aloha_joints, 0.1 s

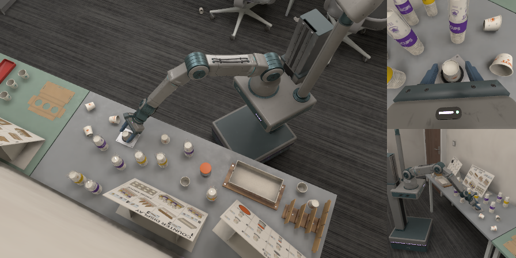R joints 17 65 3 73 111 14 54, 835 -146 45, 77 6 -64, 7 -100 -1, 67. Torso joints 521. Base. Camera 744 577 1443, -16 -37 -91, -88 48 -4
[0.293, 1.130, 0.058, 1.266, 1.932, 0.248, 0.944, 0.61, 0.521, 0.000, 0.000, 0.000]

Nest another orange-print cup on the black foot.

[0.289, 1.129, 0.054, 1.270, 1.943, 0.250, 0.936, 0.61, 0.521, 0.000, 0.000, 0.000]
